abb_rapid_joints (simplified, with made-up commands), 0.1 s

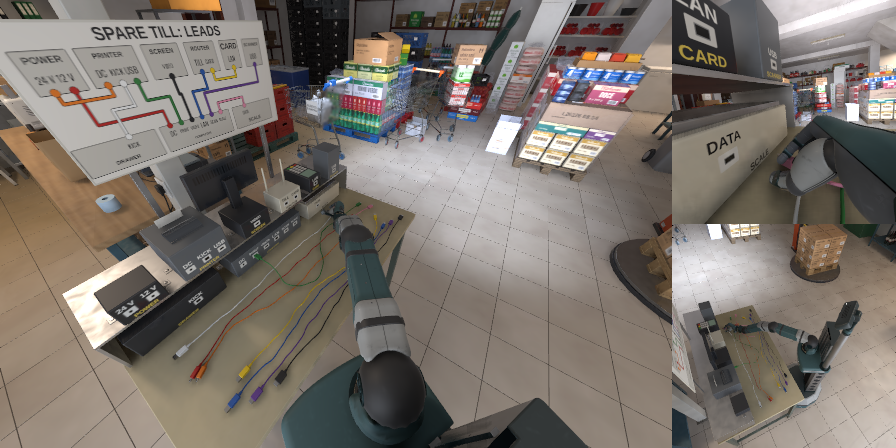R joints 22 82 49 -23 52, 867 -282 18, 78 20 -59, 44 -85 29, 4, tips 13 34 124, 15 62 125, 6 44 74. Torso joints 657. Base. Head -28 42. Camera 14 134 766, 66 -35 -67, -47 -88 0
MoveAbsJ [21.7,81.9,48.9,-23.3,52.2], v10, fine, tool0;
g_MoveTo 3.9;
Set_thumb [13.0,33.9,124.1];
Set_index [15.5,62.0,125.0];
Set_middle [6.3,43.7,73.9];
Set_torso [656.9];
Set_base [0.0,0.0,0.0];
Set_head [-28.1,42.0];

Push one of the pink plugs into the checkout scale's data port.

MoveAbsJ [21.7,81.8,48.7,-23.1,52.2], v20, fine, tool0;
g_MoveTo 4.8;
Set_thumb [12.1,32.1,124.1];
Set_index [14.9,63.0,125.0];
Set_middle [6.2,44.1,73.3];
Set_base [-0.1,0.0,0.0];
